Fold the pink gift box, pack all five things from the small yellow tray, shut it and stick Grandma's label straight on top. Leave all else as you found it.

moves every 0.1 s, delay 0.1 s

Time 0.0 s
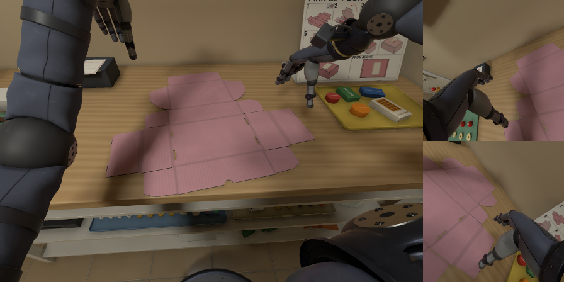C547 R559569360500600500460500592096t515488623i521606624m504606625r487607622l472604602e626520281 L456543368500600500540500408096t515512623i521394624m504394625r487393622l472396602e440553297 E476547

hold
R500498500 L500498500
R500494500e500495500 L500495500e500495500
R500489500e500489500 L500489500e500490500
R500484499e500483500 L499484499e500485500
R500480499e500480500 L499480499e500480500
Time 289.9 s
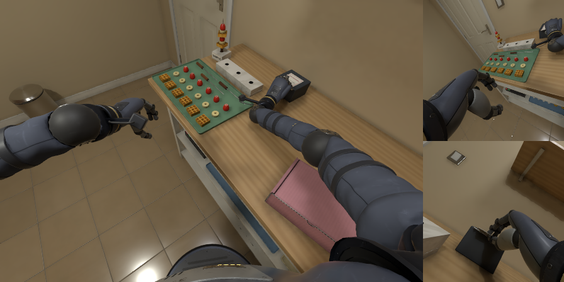C554 R583632424558545568530411534000t515543624i524555625m506555625r491540560l479539554e572597315 L460604340519596519493521403044t515482624i524424625m506424625r490460566l479461560e377573269 E492554

R493495496
R490493494
R488490491r499501498l500501499
R489487491
R488485489
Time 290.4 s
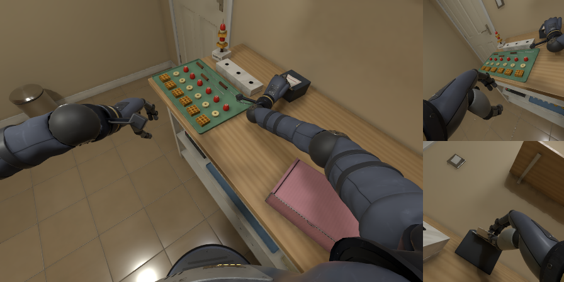C554 R579628421558546568530411535000t515544624i524555625m506554625r490541557l479541552e577596314 L460604340519596519493521403044t515482624i524424625m506424625r490460566l479461560e378573269 E492554

R486482486t501513495r500502499l500501499
R483479482
R481475480
R480473478e514493499
R479472476
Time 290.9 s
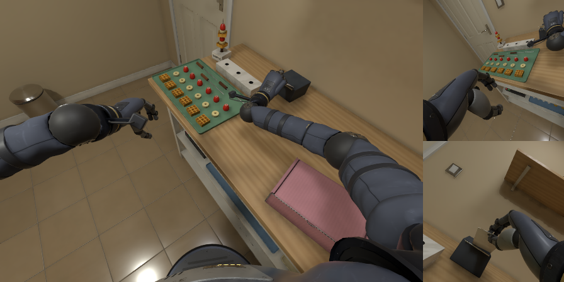C554 R570617412558546567530411535000t515543624i524554625m506554625r490543556l478542551e585595312 L460604340519596519493521403044t515482624i524424625m506424625r490460566l479461560e377573269 E492554

R480475477
R483479480
R489485487
R495493495
hold
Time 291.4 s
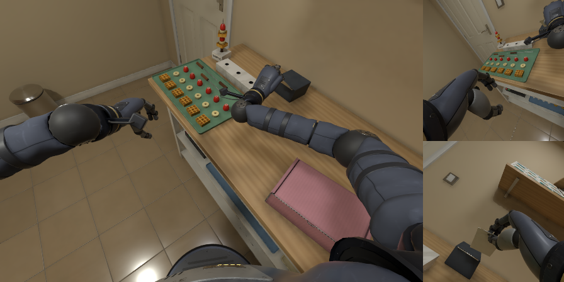C554 R562606402558546567530411535000t515543624i523554625m506554625r490543556l478542551e590593312 L460604340519596519493521403044t515482624i524424625m506424625r490460566l479461560e377573269 E492554

hold
hold
B499500498
B497500490
B493500478
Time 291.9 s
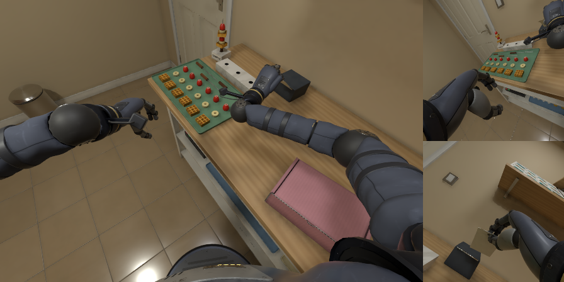C554 R561606402558546567530411535000t515543624i523554625m506554625r490543556l478542551e589593312 L460604340519596519493521402044t515482624i524424625m506424625r490460566l479461560e377573269 E492554

R503500499 B489500467
L502499499 B485501456
R502499498 L502499499 B482501447
B479501439
R501499499 B477501433
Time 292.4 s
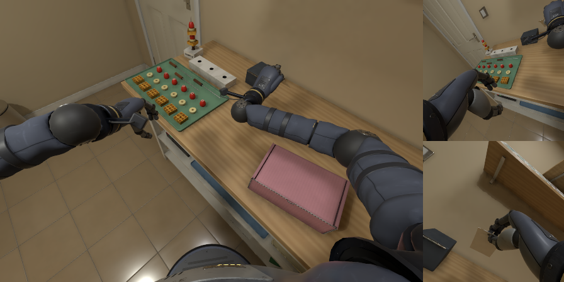C554 R562606402558546567530411535000t515543624i523554625m506554625r490543556l478542551e587593314 L460604340519596519493521402044t515482624i524424625m506424625r490460566l479461560e376573267 E492554

B476502427
L501499499 B475502423
R501500499 B473502422
L501500500 B473502422
B474502422
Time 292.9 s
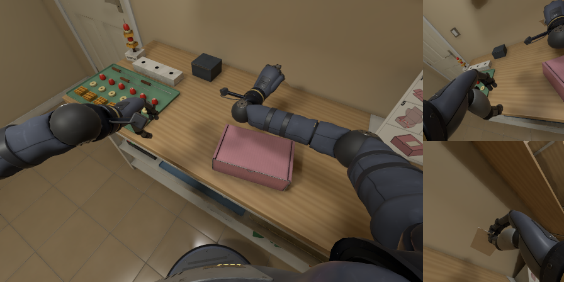C554 R562606402558546567530411535000t515543624i523554625m506554625r490543556l478542551e587593315 L460604340519596519493521402044t515482624i524424625m506424625r490460566l479461560e376573267 E492554

B475502426
L499500500 B476502431
B478502437
R499500500 B481501444
B484501454
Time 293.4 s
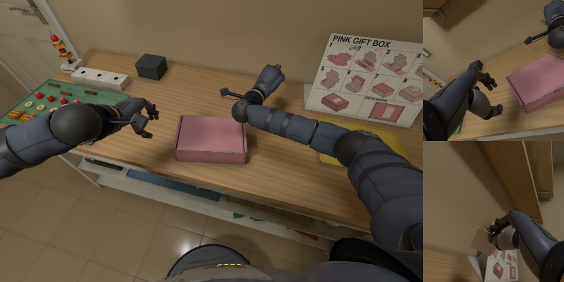C554 R562606402558546568530411535000t515543624i523554625m506554625r490543556l478542551e588593314 L461604340519596519493521402044t515482624i524424625m506424625r490460566l479461560e376573268 E492554

R498500501 B487501463
R498500501t500513495 L498501500 B490501472
R498500501 B494500484
R498500501 L498500500
hold
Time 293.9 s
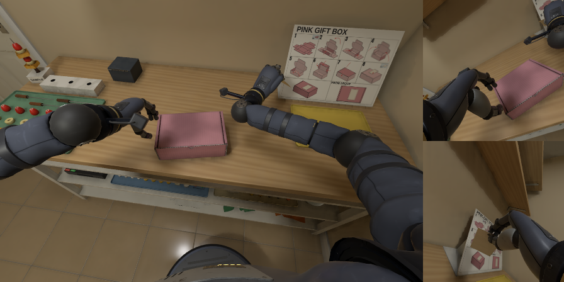C554 R562606402558546568530411535000t515543624i523554625m506554625r490543556l478542551e589593312 L460604340519596519493521403044t515482624i524424625m506424625r490460566l479461560e377573270 E492554

hold
R500500500
hold
hold
hold
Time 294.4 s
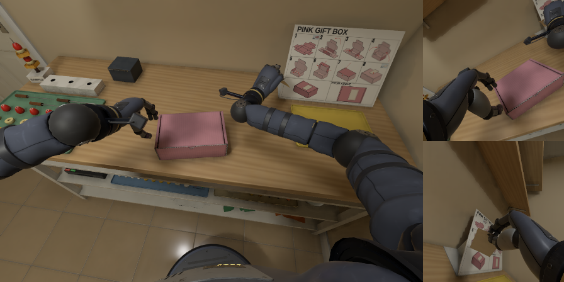C554 R562606402558546567530411535000t515543624i523554625m506554625r490543556l478542551e589593312 L460604340519596519493521403044t515482624i524424625m506424625r490460566l479461560e377573269 E492554

R489500493500495501500 L500502505500505501500
R478500484501490501500 L502503510500510502500
R471501478501487501500 L503504514499514503500
R466501476501484502500 L504504515499516504500
R464501475501483502500e508501495 L503505517499517504500
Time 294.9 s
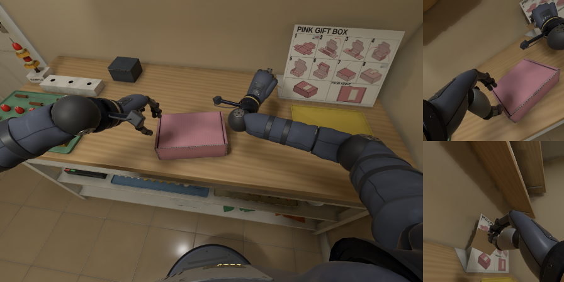C554 R551606395546546576526411538000t515543624i523554625m506554625r490543556l478542551e592594310 L461605345518597515476519405044t515482624i524424625m506424625r490460566l479461560e378572270 E492554

R464501474501483502500e506500496 L503505517499517504500
R464500475501483502500e504502496 L503505517500517504500
R464501475501483502500e503504496 L504505516500517504500
R464500475501483502500e501503497 L503504517500517504500
R464501475501483503500e500503498 L504505517500517504500
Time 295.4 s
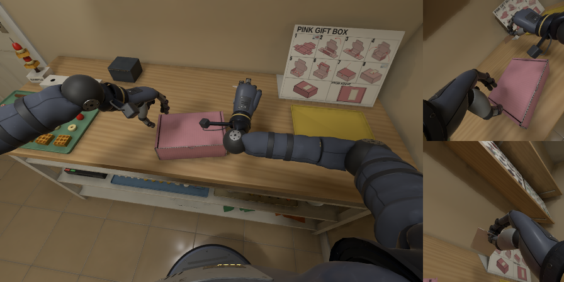C554 R530607382518546587516411543000t515543624i523554625m506554625r490543556l478542551e595596307 L463608353514599509446515417044t515482624i524424625m506424625r490460566l479461560e381569277 E492554

R464501475501483503500e499503499 L504505517500517504500
R464501475501483502500e498503499 L503505517499517504500
R464501475501483502500e497502499 L503504517499517504500
R464501476501483502500e496502500 L504505516500517504500
R465501477501483502500e495502501 L504505516500516504500
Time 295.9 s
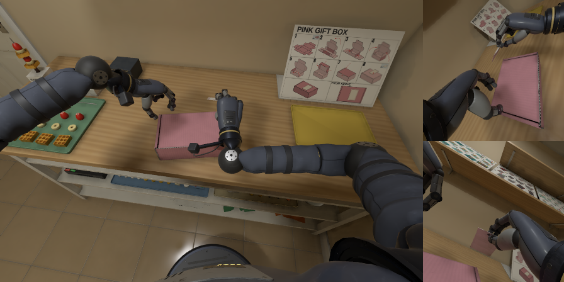C554 R509607368488544589506411545000t515543624i523554625m506554625r490543556l478542551e594597306 L465611362509600503422509439044t515482624i524424625m506424625r490460566l479461560e388568286 E492554

R466501478501484502500e494502502 L503505516500515504500
R471500481501486502500e494502502 L503504513500514503500
R477500484501489502500e495501502 L502503510500511503500
R487499491501494501500m499491495 L501501506500506502500
R495500497 L501500502
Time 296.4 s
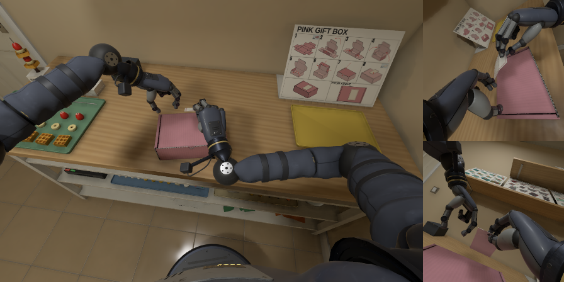C554 R493607358465542584498410544000t515543624i523554625m506554625r490543556l478542551e591598307 L466613369504600501409504460044t515482624i524424625m506424625r490460566l479461560e398569295 E492554

R499500500500499500500
hold
R501500500
hold
hold
R499509498499499500500
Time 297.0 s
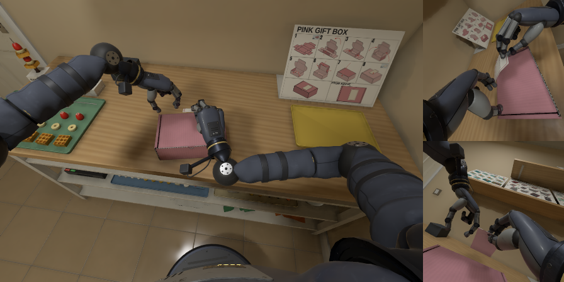C554 R492607358464541584497410544000t515543624i523554625m505553625r490543556l478542551e591598307 L466613370503600501408504460044t515482624i524424625m506424625r490460566l479461560e399569296 E492554

R499518496498499500500
R500522494497499500500
R500522492496499500500
R500519490493500499500e500505497
R501516491491500499500e500502499
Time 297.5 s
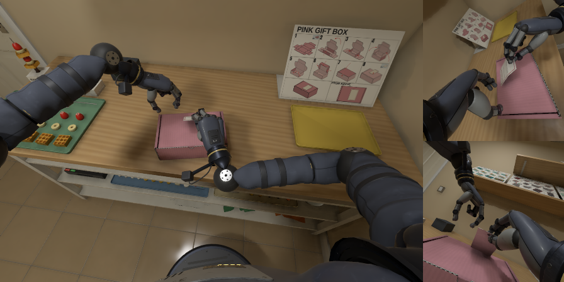C554 R492616355463545581497412547000t515543624i523554625m505553625r490543556l478542551e591602304 L466613370503600501408504460044t515482624i524424625m506424625r490460566l479461560e399569295 E492554

R501513493489500499500
R501512494489500499500
R500510495490500499500
R500509497491500499500
R500505499494500499500
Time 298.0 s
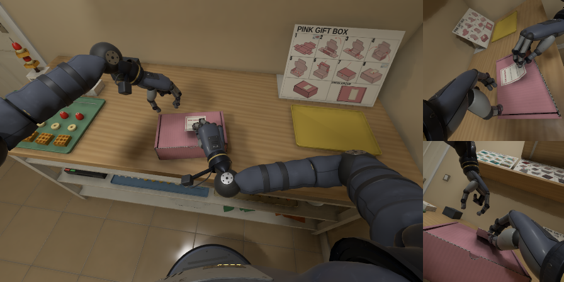C554 R492624351464560571495422563000t515543624i523554625m505553625r490543556l478542551e591602304 L466613370503600501408504460044t515482624i524424625m506424625r490460566l479461560e399569296 E492554

R500502500498500500500
hold
hold
hold
R500502500500501500500 L513507495499500501500
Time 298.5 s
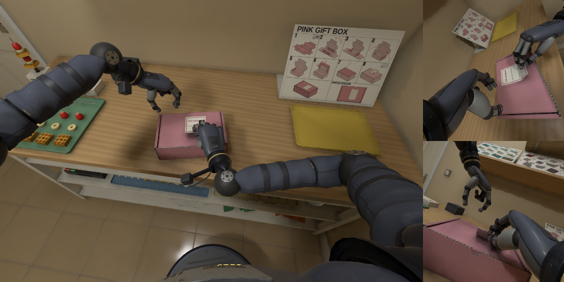C554 R492626351464564568495426567000t515543624i523554625m505553625r490543556l478542551e591602303 L466613370503600501408504460044t515482624i524424625m506424625r490460566l479461560e399569296 E492554

R500504501500502500500 L526515491499500503500
L535520488499500504500
Rt500512495m500492496 L536520488499500504500e515502509
L527522489499500503500
L516521491499499501500
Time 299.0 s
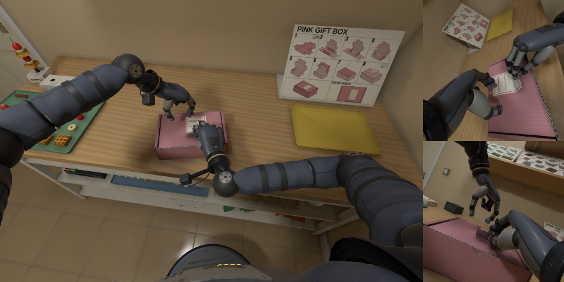C554 R492627351465564569496426567000t514543624i523554625m506553625r490543556l478542551e590603303 L479621365498600499408498460044t515482624i524424625m506424625r490460566l479461560e404571299 E492554

L507519493
L502514497501500499500
L500512499501500498500
L499513499
L498513499i500499501m500497501
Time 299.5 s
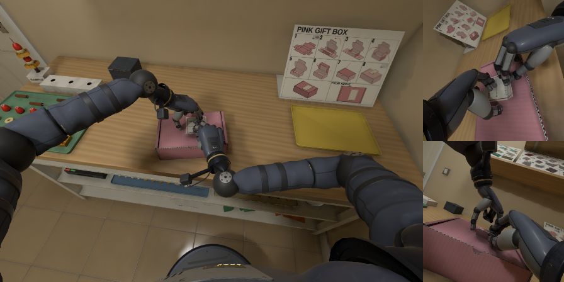C554 R492627351465564569496426567000t514542624i523554625m506553625r490543556l478542551e591603303 L484629363499600500409499459042t515482624i524425625m506426624r490460566l479461560e406575299 E492554

hold
Lm500495502
Li500497501
R500501501 Lm500494502
L498512499499500502500
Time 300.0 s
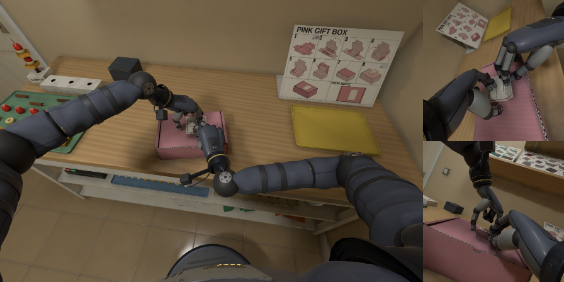C554 R492627351465564569496426567000t514542624i523553625m506553625r490543556l478542551e590603304 L484629363501600501409501459042t515483624i523425625m506426624r490460566l479461560e406576299 E492554

Li501496501m500493502
Lt499501501
Rt500511496i499494498m500493496 L498512500m500493502
Rt500505498i500498499m500497498 L498514500499501501500m500493503
Rt500499500i500501500m500501500 L498515499500501499500i500496501
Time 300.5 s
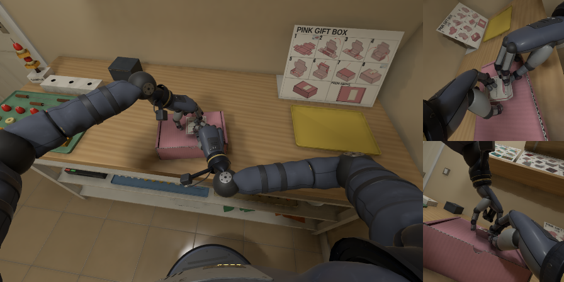C554 R492627352465563569496426567000t514542624i523554625m506553625r490543556l478542551e590604304 L484629363501600501409501459042t515482625i524425625m506425625r490460566l479461560e406576299 E492554

Rt500498500i500502500m500502500 L497516499i500496501m501493502
Rt500497500i500503500m500503500 L497516499499500499500i500499500m501493502
R500500500t500496500i500505500m500504500 Lt499502500i500502499
R500499498t501494500m500505500r500498504l500499503
R500499496t501494500i500503501m500504501r500499503 Lt498503501i500502500
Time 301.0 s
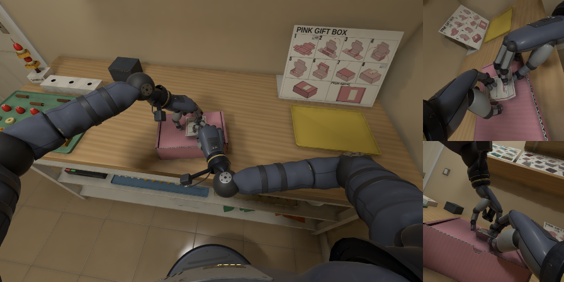C554 R492627351465563569496426567006t514536624i524558625m506557625r490543556l478542551e590604304 L484629363503600502409503459044t516481624i524423625m507423626r490460566l479461560e405577298 E492554

R500498495i500502501r500498507l501498506 Lt498503501i500501500
R500498493t502498499r500500504l500499503 L498516499
R501499492t503498499m500501500r500500504l500500503 Lm500495501
R500499490r500500502l500500502 Lt497503500
R501498489t502498500r500500502 Lt497502500m499499500
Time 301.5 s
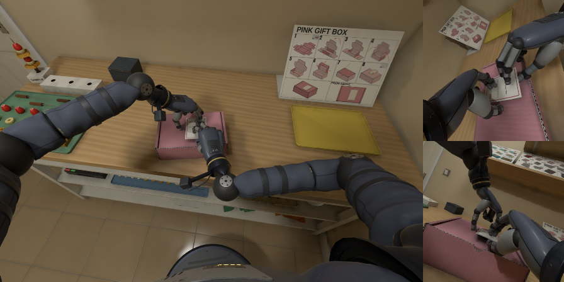C554 R492627348465563569496425566014t515532624i524560626m506561625r490542563l478540557e590604303 L484629363503600502409504459046t516483625i524424625m507420626r490460566l479461560e405577298 E492554

R501497489t500501501
R501495487t499502501r500499501l501500501e500501499 Lm500501500
R501489486r500499501 Lm500502500
R501483486r500499501 Lm500503500
R500488491l500499501
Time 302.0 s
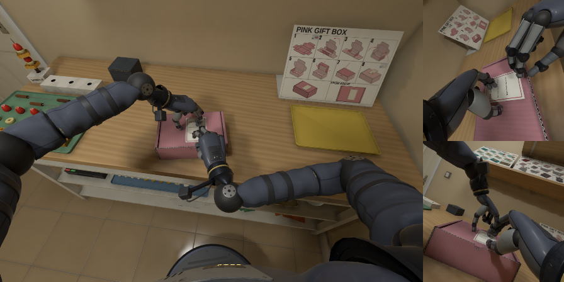C554 R493622340465563569496425567013t515532625i524560626m506561625r490541565l479540559e591605302 L484629363503600502409503459047t515483624i524424625m506420625r490460566l479461560e405577298 E492554

Rr500500501 Lm500504500
Lm500505500
R499501503
Lt498501501m500504500
Lm501504500
R499501503
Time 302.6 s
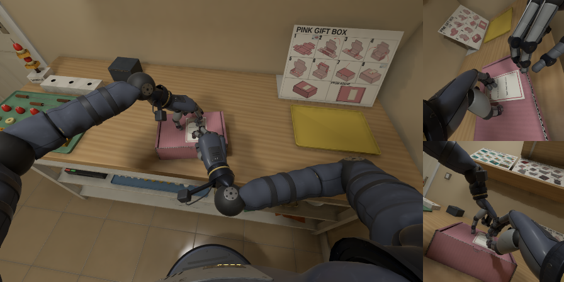C554 R493619338465563569496425567013t515533625i524560626m506561625r490540566l479539560e591605302 L484629363502600502409503459045t515483624i524424625m506423625r490460566l479461560e405577299 E492554

R498502505
hold
hold
Lm499500500
hold
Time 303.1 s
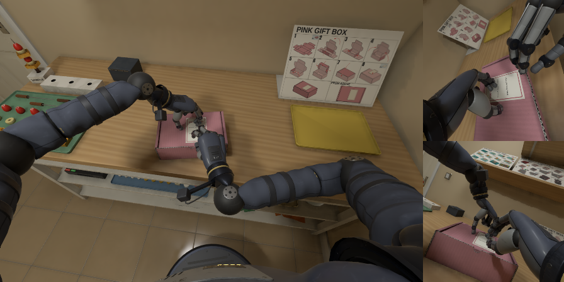C554 R493619339465563569496425567013t515533625i524560626m506561625r490540566l479539560e591605302 L484629363502600502409502459043t515483625i524424625m507426625r490460566l479461560e405576299 E492554

R501501503t500497500i500504500m500503500 L497516500499500500500m499499500
R513496506497501497500t500489500i500512500m500511500 L499510500497500506500
R526490510493501494500t500485500i500515500m500515500e524479503 L501503500494500512500t498502500m500498501
R536485512491500492500e533469504 L502501493494500511500t500500499
R540483512490500491500e537465500 L502503484496500507500t501499499
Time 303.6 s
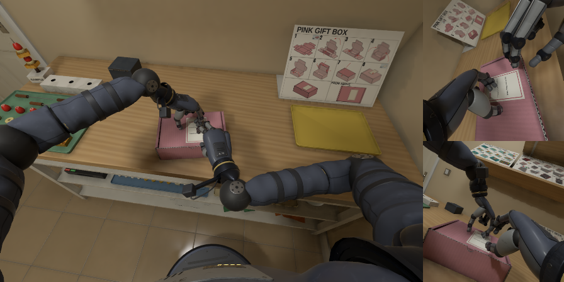C554 R499618340468568566494429570032t515524625i524571626m506570625r490540566l479539560e597601302 L485628363493600498409493459045t513484625i524423625m506425625r490460566l479461560e409573301 E492554

R541482513489499492500e540461495 L501504478
R541482516488498493500e543455490 L499504478499501503500t501499500m500498501
R543483520486496495500e546450482 L499504479498500503500m501497501
R543484524484494498500e543447476 L501504481
R537486522485494500500 L501504490498500502500
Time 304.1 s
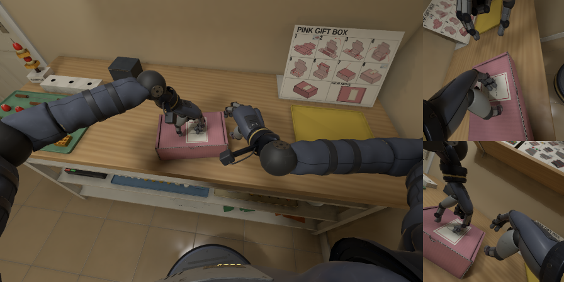C554 R522609348477584549482447583044t515517625i524576626m506576625r490540566l479539560e619579297 L485628353486599495410485459043t514483624i524424625m506425625r490460566l479461560e406571300 E492554

R529488518488495501500 L499503502i500499501
R516493511493497501500 L498503513
L496503523m500496501
L496503528i500497500
L496503528
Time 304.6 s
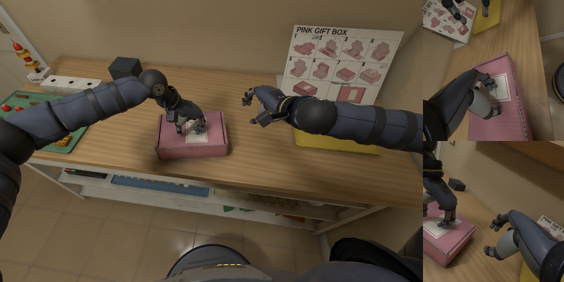C554 R534604355473591531476462589044t515517625i524576626m506576625r490540566l479539560e629565289 L485628356485599493410484460043t514483624i524425626m507425625r490460566l479461560e408571302 E492554

L497503526i500496500
R500501500 L497503524
L497503516m499496501
hold
L498504502
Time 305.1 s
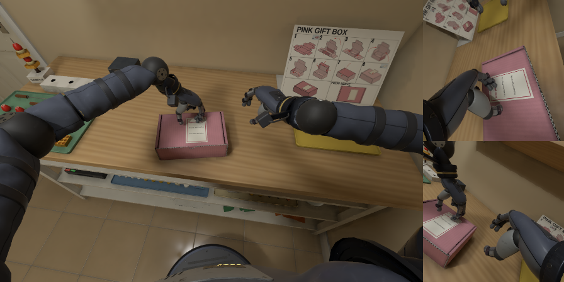C554 R534604354473591531476462589044t515517625i524576626m506576625r490540566l479539560e629565289 L484627368485599493410484460044t514483624i524424625m507424625r490460566l479461560e416571305 E492554

hold
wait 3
R501501500
hold
hold
hold
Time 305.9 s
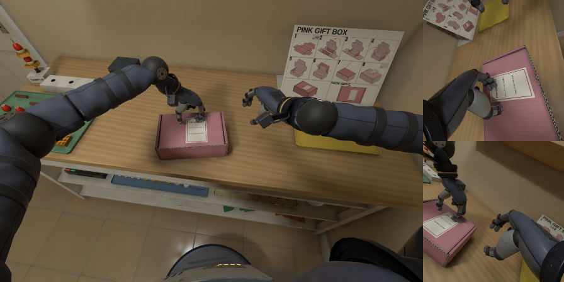C554 R534604354473591531476462589044t515517625i524576626m506576625r490540566l479539560e629565289 L484627368485599493410484460044t514483624i524423625m506423625r490460566l479461560e416571305 E492554

L498489502e499490502
L496476501500499501500m500498502
L487471498501495497500i500501500m500501500
L475476493503490494500m500503499
L467482491504486492500i500502500
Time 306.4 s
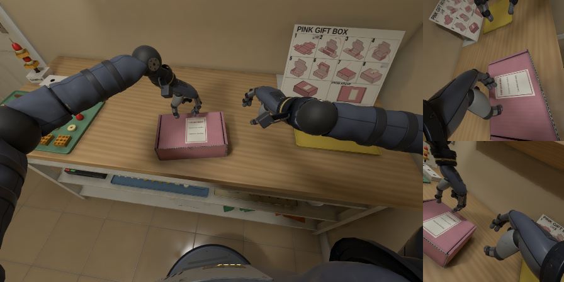C554 R534604354473591531476462590044t515517625i524576626m506576625r490540566l479539560e629565288 L480618367488599494412486455046t514482624i524422626m506422626r490460566l479461560e412567304 E492554

L466487491504485491500
L466490492503486491500
L468491492503486491500e466498471
L468491492504486491500
L467490491504486492500
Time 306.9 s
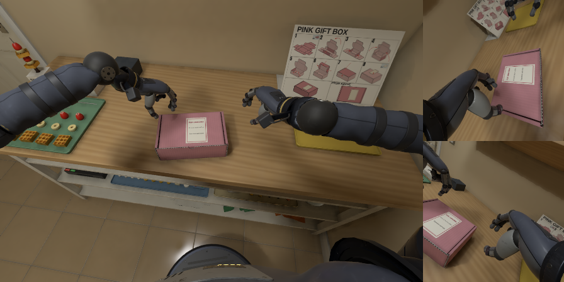C554 R534604354473591531476462589044t515517625i524576626m506576625r490540566l479539560e629565288 L463612363505600500427504432044t514483624i524424626m506423625r490460566l479461560e391567289 E492554

L466490491504485492500
L467490492504485491500
L468491492504486491500
R500500500 L469491492503487492500
L473493492503489493500
